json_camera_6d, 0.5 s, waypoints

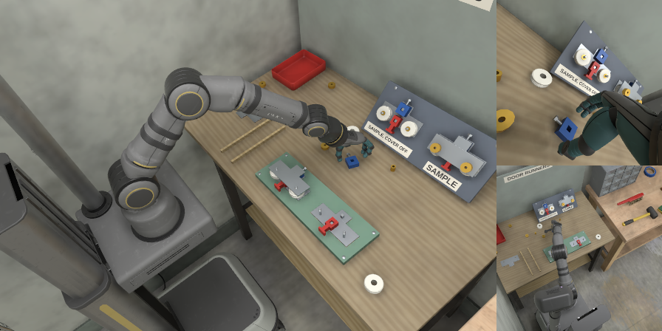R 290 -29 1068, 17 61 77, 97 -26 0, 56, tips 13 4 104, 18 73 105, 3 73 105. Base. Camera 891, -17 -61 -77
{"arm": {"position": [0.290, -0.029, 1.068], "rotation": [-0.200, -0.744, 0.637, 0.965, -0.262, -0.003], "gripper": 0.056, "thumb": [0.013, 0.004, 0.104], "index": [0.018, 0.073, 0.105], "middle": [0.003, 0.073, 0.105]}, "base": [0.000, 0.000, 0.000]}

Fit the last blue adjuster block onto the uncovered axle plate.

{"arm": {"position": [0.292, -0.020, 1.077], "rotation": [-0.200, -0.744, 0.637, 0.965, -0.262, -0.003], "gripper": 0.044, "thumb": [0.013, 0.010, 0.104], "index": [0.018, 0.067, 0.105], "middle": [0.003, 0.067, 0.105]}, "base": [0.000, 0.000, 0.000]}
